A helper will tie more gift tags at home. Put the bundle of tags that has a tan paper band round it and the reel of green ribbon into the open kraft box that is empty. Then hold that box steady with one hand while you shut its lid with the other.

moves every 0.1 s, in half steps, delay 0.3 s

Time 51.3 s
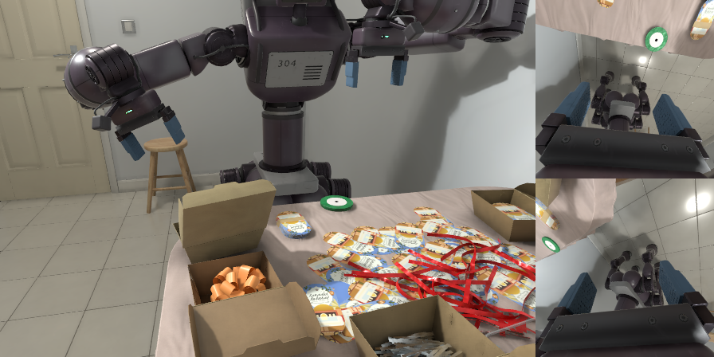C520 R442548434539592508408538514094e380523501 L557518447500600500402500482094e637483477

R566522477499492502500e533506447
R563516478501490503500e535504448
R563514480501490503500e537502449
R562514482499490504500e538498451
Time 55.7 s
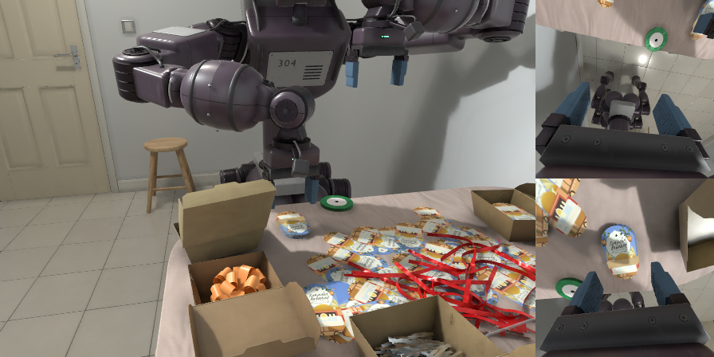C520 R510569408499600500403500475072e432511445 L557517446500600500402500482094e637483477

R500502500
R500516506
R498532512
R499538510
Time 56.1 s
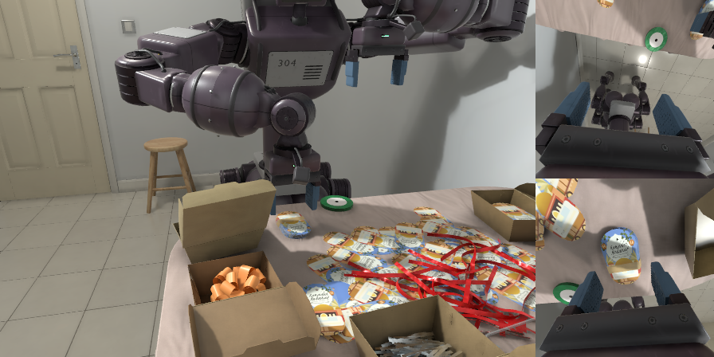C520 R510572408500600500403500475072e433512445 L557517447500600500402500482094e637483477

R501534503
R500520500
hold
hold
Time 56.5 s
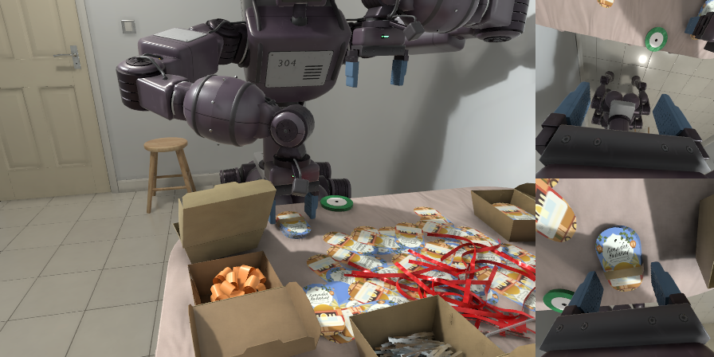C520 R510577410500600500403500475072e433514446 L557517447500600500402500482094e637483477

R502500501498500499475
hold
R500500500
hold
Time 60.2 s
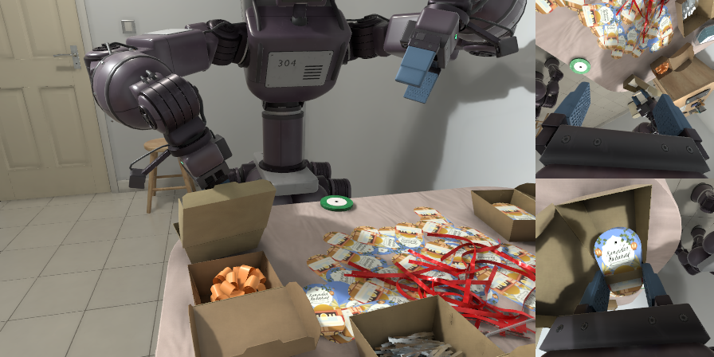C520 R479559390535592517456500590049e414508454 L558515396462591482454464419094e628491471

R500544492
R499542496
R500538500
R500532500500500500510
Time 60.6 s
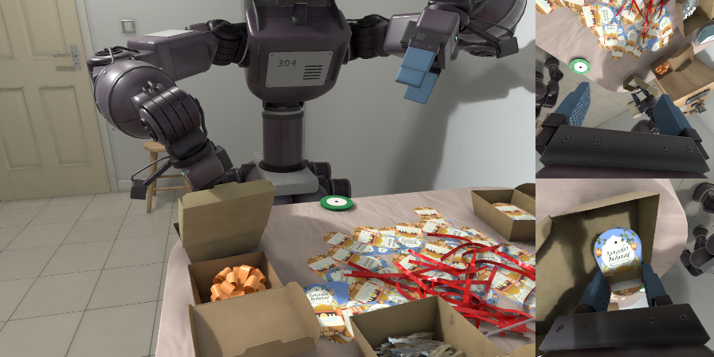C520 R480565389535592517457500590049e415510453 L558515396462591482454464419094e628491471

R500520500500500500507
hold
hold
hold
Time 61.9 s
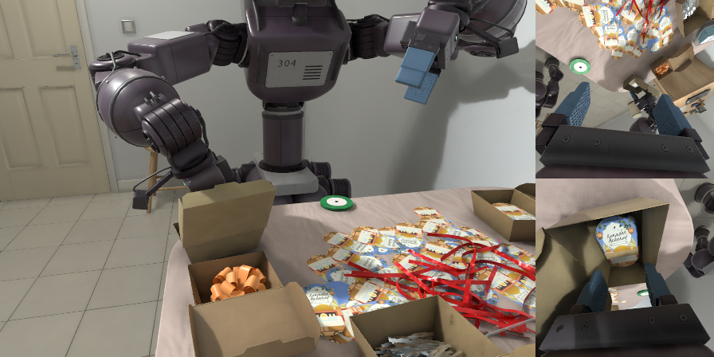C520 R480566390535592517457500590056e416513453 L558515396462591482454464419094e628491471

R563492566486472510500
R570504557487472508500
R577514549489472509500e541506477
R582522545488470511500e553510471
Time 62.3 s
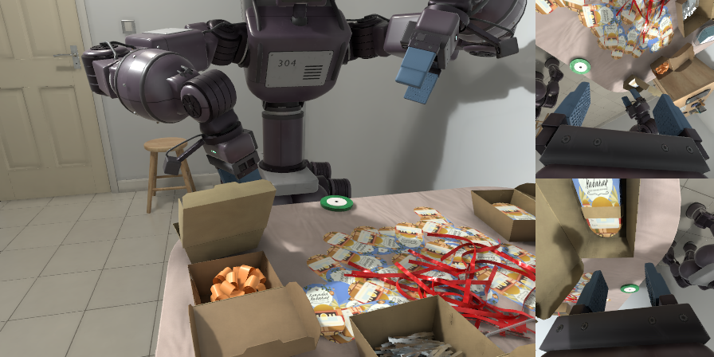C520 R490559403526596512441506581058e413508455 L558515396462591482454464419094e628491471

R584522541488470511500
R584526541490472512500
R584524539490472512500
R584524541490472512500
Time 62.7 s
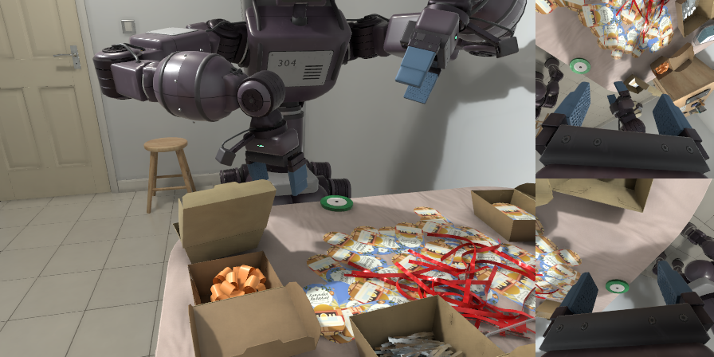C520 R507563414517598508425508565089e420509450 L558515396462591482454464419094e628491471

R582522540492472512500
R576524538494474513500
R562518530495478509500
R543512522496484505500
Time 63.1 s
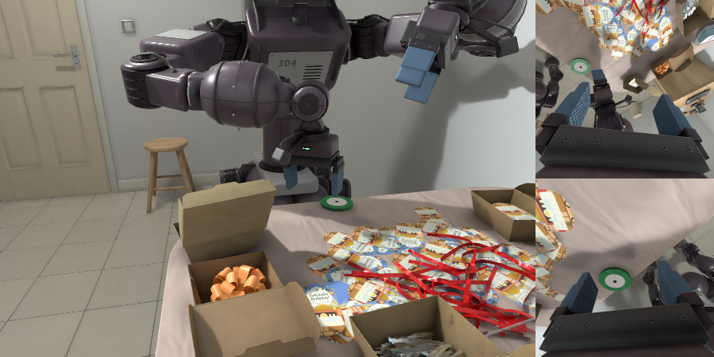C520 R525568423507600503412504547089e436513444 L558515396462591482454464419094e628491471

R522504511497492503500
hold
hold
hold
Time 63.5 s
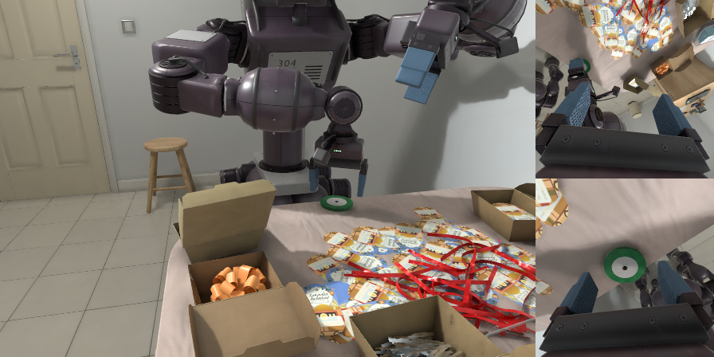C520 R537572429500600500406500534089e451516441 L558515396462591482454464419094e628491471

R498518499
R498536499
R498542499
R498534499501500498500
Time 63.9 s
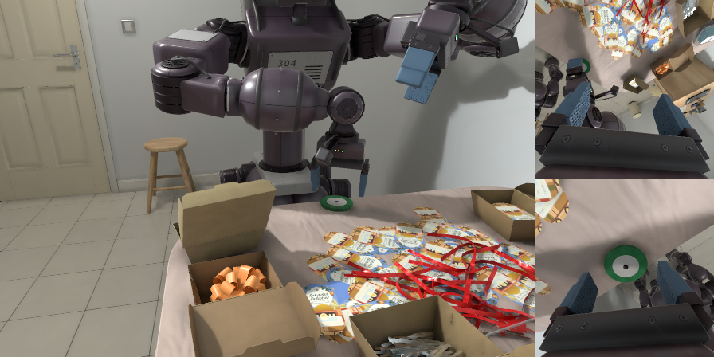C520 R537572429500600500406500534089e452516441 L558515396462591482454464419094e628491471

R497520501
hold
hold
R501500498500500500478
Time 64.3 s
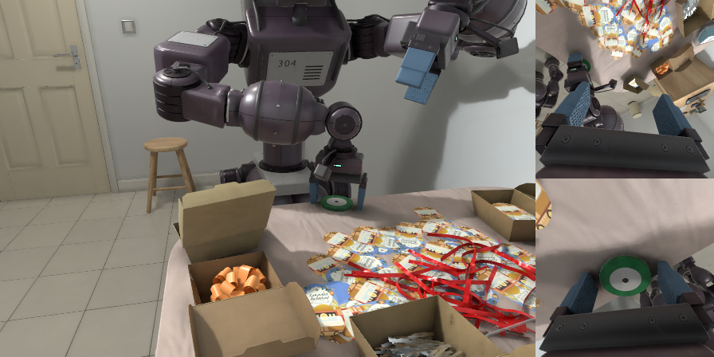C520 R537580429500600500406500534089e452520442 L558515396462591482454464419094e628491471

hold
R500500500
hold
hold
hold
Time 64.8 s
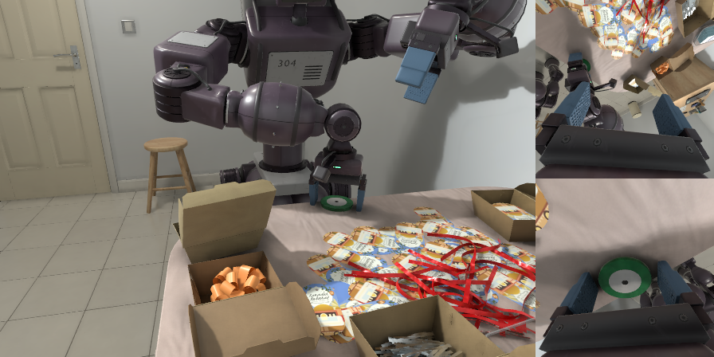C520 R537580429501600500406500534082e452520442 L558515396462591482454464419094e628491471

R500500500500500500495
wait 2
R497474497500494500500
R489448495500486500500
R466438483500478500500
R439450473500474500500
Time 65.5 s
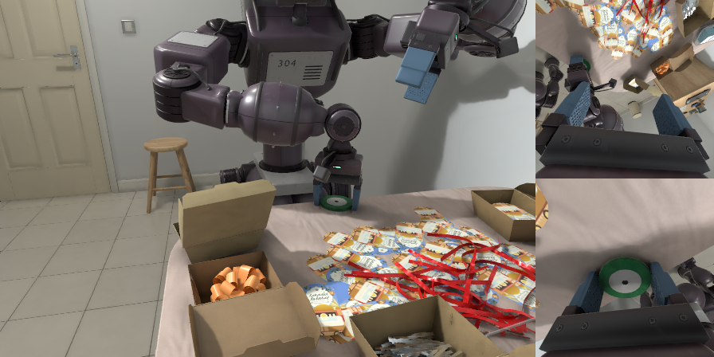C520 R536580429500600500406500533071e452520442 L558515396462591482454464419094e628491471

R418466460502474501500
R407480456501476503500
R405486456500476500500
R405486454500476500500e430468522
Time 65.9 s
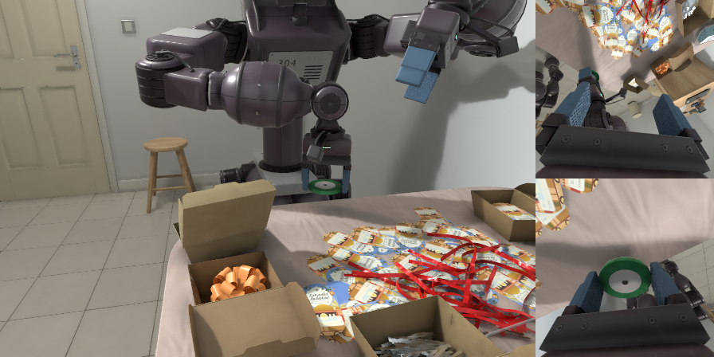C520 R529569425501600500402501520071e444513442 L558515396462591482454464419094e628491471

R405488449500476500500
R408490444500474500500
R410498440499474502500
R415500436499476502500
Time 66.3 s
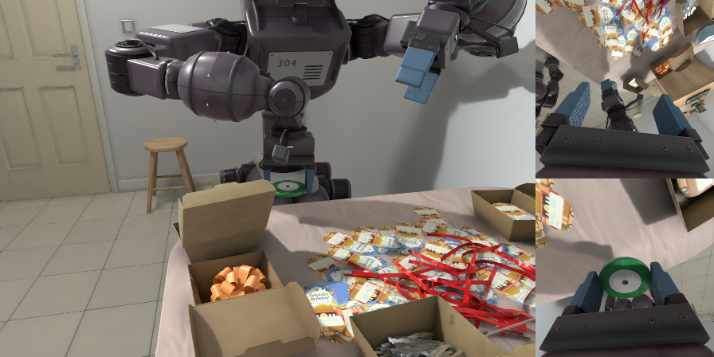C520 R509565416500600500400500501071e428507446 L558515396462591482454464419094e628491471

R418502433500476500500
R425504431500476500500
R442506444500480500500
R460506460500486500500
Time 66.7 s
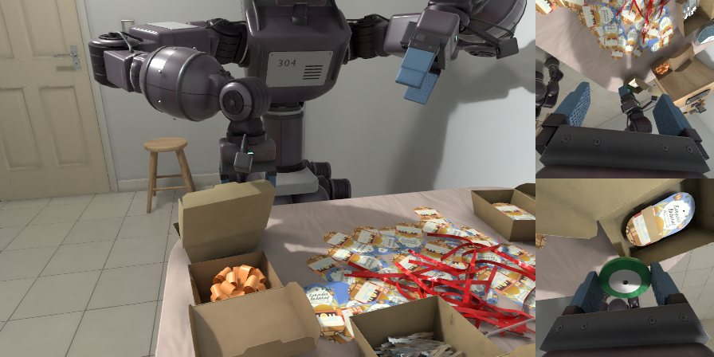C520 R487564401500600500402500480071e419503450 L558515396462591482454464419094e628491471

R479502479
hold
R502500501
hold
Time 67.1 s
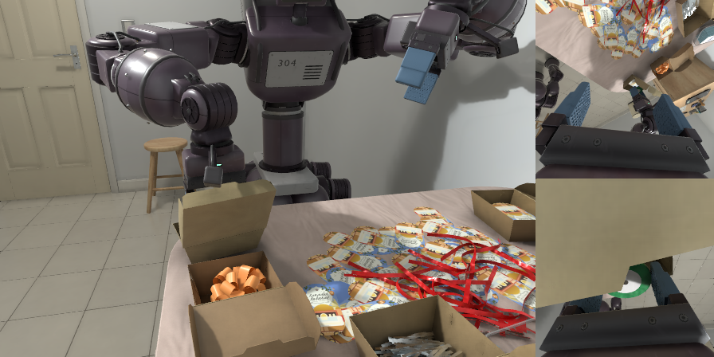C520 R476565390500600500406500467071e417503451 L558515396462591482454464419094e628491471

hold
hold
R505516491 L483508501501494504500
R509534484 L464518501503486509500
R508544488 L449530501504480514500
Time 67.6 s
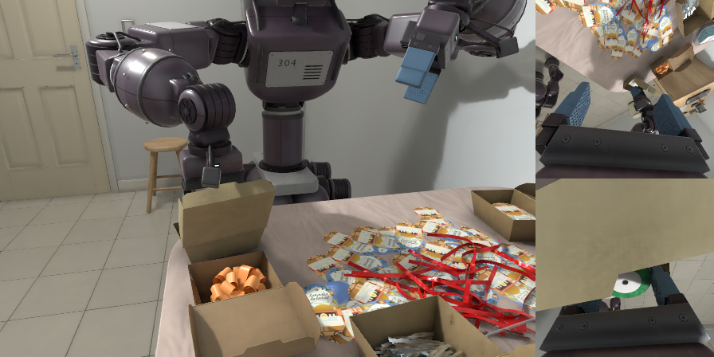C520 R476565390500600500406500467071e417503451 L558515396462591482454464419094e628491471

R502538494 L443534501505476518500
R501532498 L439534502506474521500
R500530500500498500510 L439536502508474521500
R500522500500498500507 L441542502508476521500e483532495
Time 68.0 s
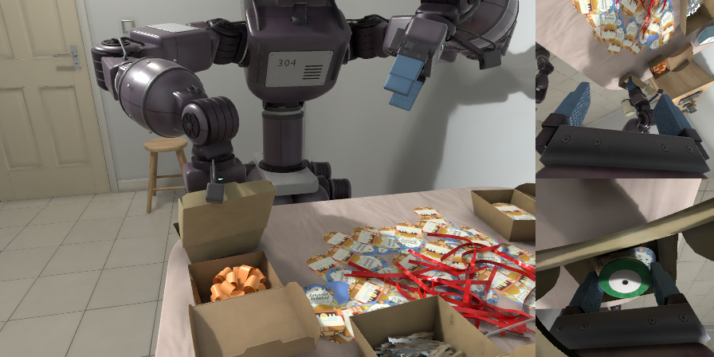C520 R477570387500600500406500467071e420506450 L553518396459589481461464415094e626494470

R500508500 L441544500508476521500e483534495
L442542503508476521500e480538496
L442548503510478522500e478544497
L439556502509478524500e471548497
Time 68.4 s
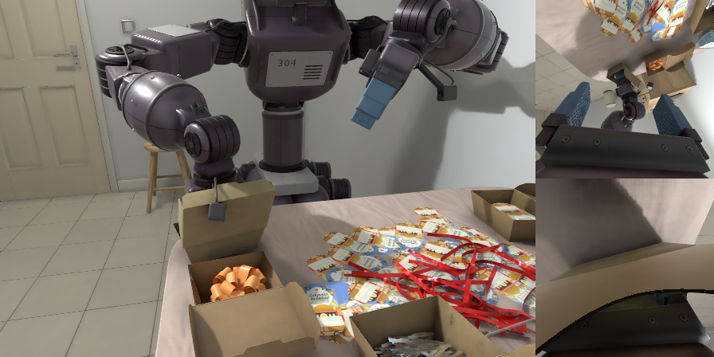C520 R477578387500600500406500466071e421509450 L538527397449583476486465407094e622502468

R500496500 L435564501511478524500e467552498
R499474502 L435570501512478523500
R499448504500500500466 L439572502512478523500
R497426503498502499500e482456503 L442572503512480523500
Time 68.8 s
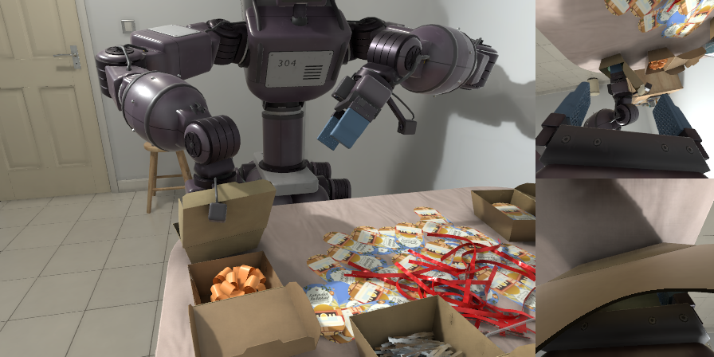C520 R477578387500600500406500466078e421509450 L525538397441575472508471405094e617511467

R495414503496502499500 L444576504514480523500
R495406496492504498500 L445578502514482523500
R498404487490504497500 L449576501512484523500
R506410466489504496500 L462558501509486518500e464542514
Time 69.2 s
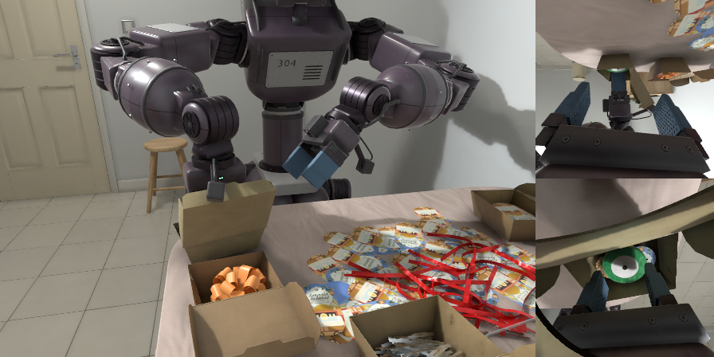C520 R477568388500600499406500467049e419504450 L511553397433567468528483405094e608523468

R516424448489504496500 L475540500507490513500e476526509
R519448447490504497500 L488520498
R517472459494504498500 L496510501501498503500
R510486476496502499500
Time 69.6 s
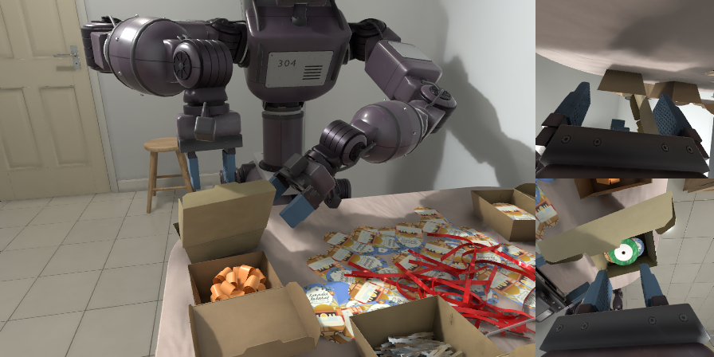C520 R477547384502600492405500469044e416495451 L501569398427559466541497409094e599536471

hold
hold
L500502500
R500500500
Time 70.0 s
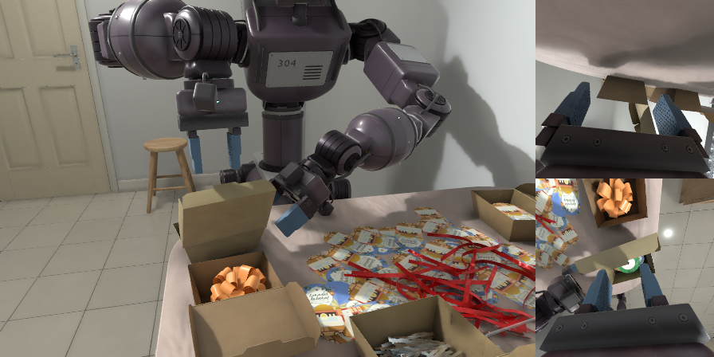C520 R480540375504599487404500472044e422493448 L499572398426557465543500410094e597538471

hold
hold
hold
R500500500
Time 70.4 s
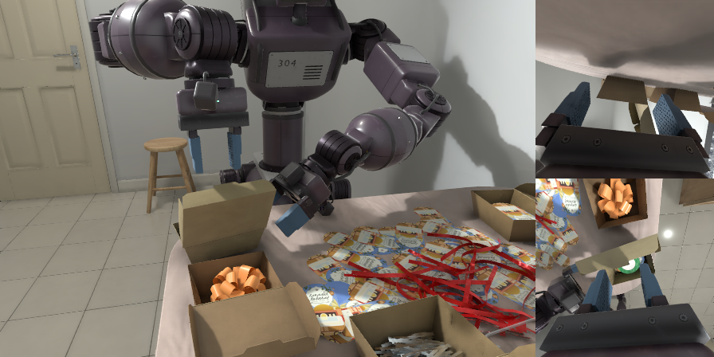C520 R480540375504599487404500472044e422493448 L499572398426557465543500410094e597538471

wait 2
R509504478498502499500 L495510496
R519510452496504499500 L490520493
R530520432496504499500 L488522492
R531526426494506498500 L487516494500498500500
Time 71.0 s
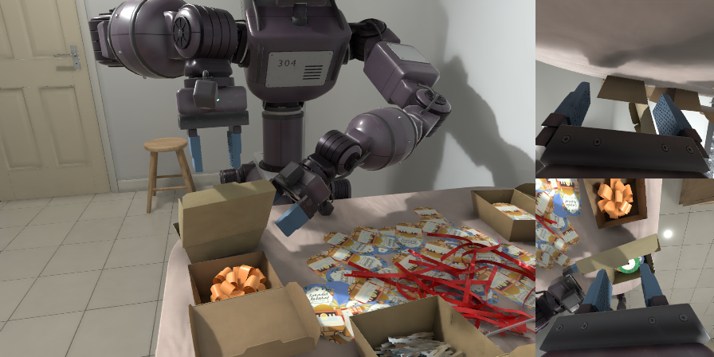C520 R480539375504599487404500472044e422493448 L499572398426557465543500410094e597538471

R524540445492506500500 L485506493
R514552469494506500500 L483502493
R504556487496504499500 L483500493
R502546494496502499500 L487500494
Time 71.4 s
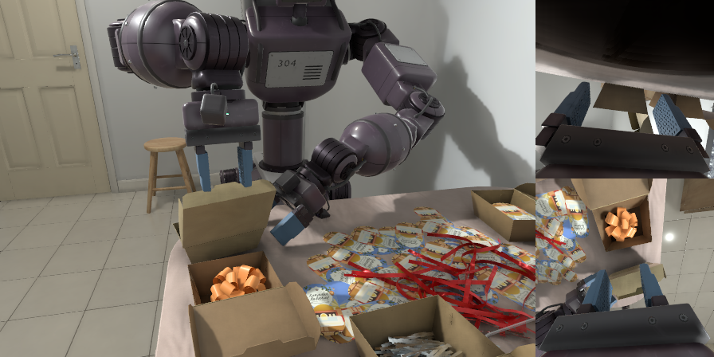C520 R485543362504599484403500475044e435496442 L497576396426557464544500410094e593539471

R498526499 L493500496
hold
hold
R500502500 L500502500500500500497
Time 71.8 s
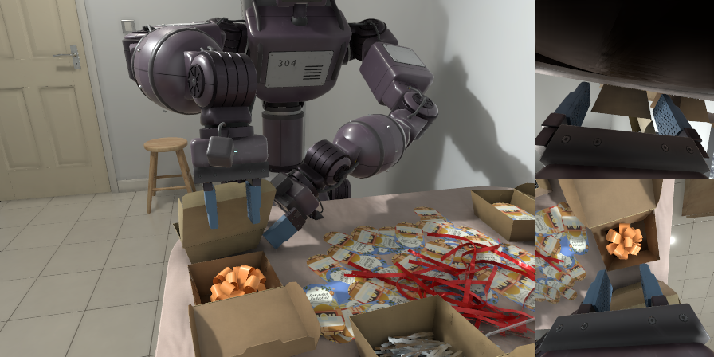C520 R487553358504598481402500478044e440502441 L494576395426557464544500410094e589539471

R500502500
L500500500
L500498500500500500496
hold
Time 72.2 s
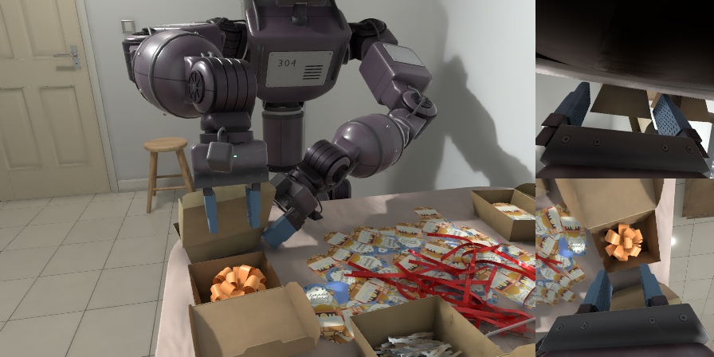C520 R487555358504598480402500478044e440502441 L493576394426557464544500410094e589539471

hold
L500500500500500500497
L500500500500500500496
L500500500500500500509
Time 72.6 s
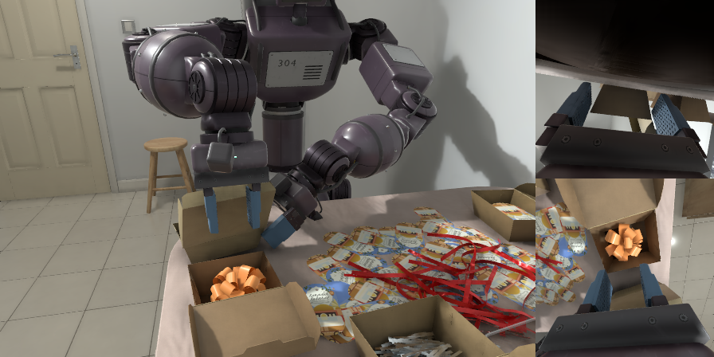C520 R487555358504598480402500478044e440502441 L493576394426557464544500410090e589539471

hold
hold
hold
hold
hold
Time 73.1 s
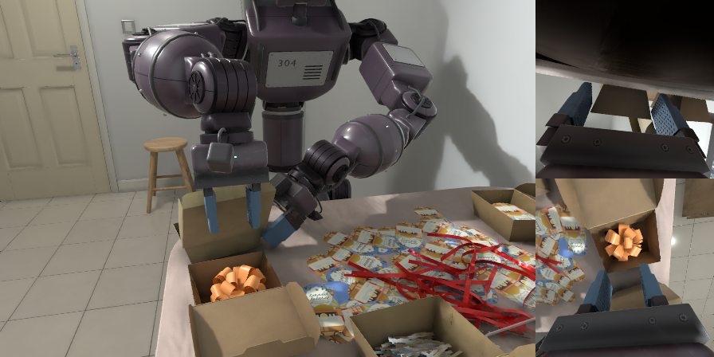C520 R487555358504598480402500478044e440502441 L493576394426557464544500410089e589539471

hold
hold
hold
R500502500
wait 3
R492490518
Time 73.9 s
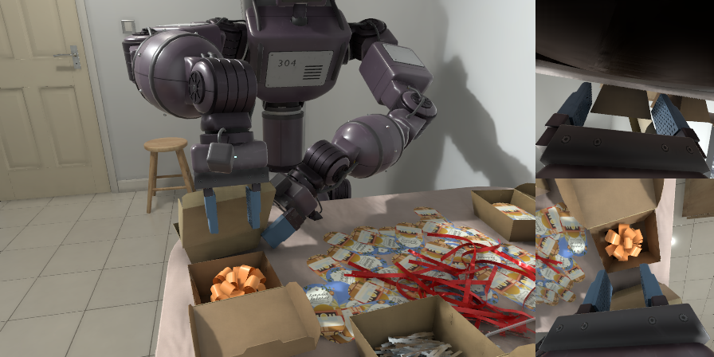C520 R487555358504598480402500478044e440502441 L493576394426557464544500410089e589539471

R484480537502500501500
R474476549506498502500
R477480554508496502500 L500500500
R474490555510494503500
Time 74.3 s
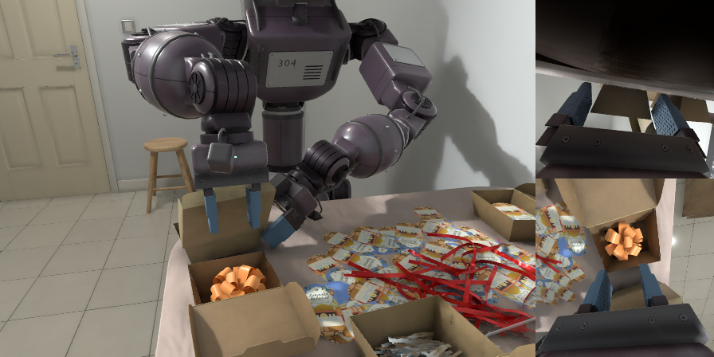C520 R487554359504598480402500478044e438502442 L493576394426557464544500410089e588539471

R474500557510494501500
R474512557510494501500
R475522553510492503500
R479532548510492503500
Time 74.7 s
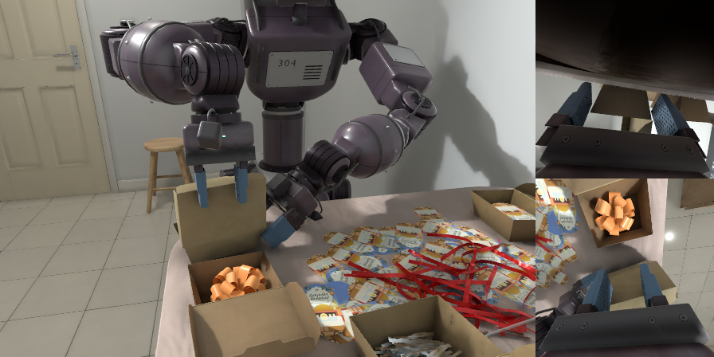C520 R481550371503599484403499475044e426498446 L493576394426557464544500410089e588539471

R481540542510494503500
R485542533508496502500
R488536524506496502500 L500500500500500500510
R494522513
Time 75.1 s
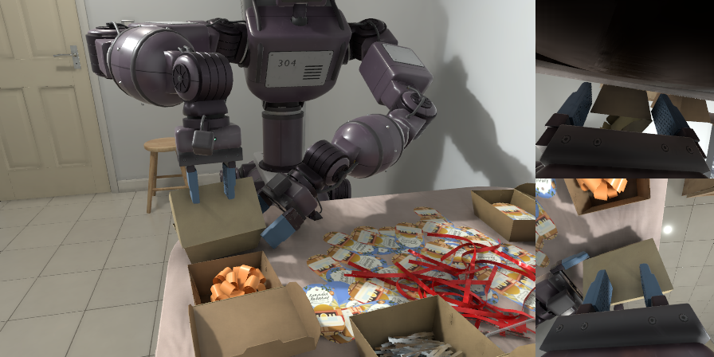C520 R477554381502600491404499471044e418499450 L493576394426557464544500410089e588539471

hold
R502500501502500501500
hold
hold
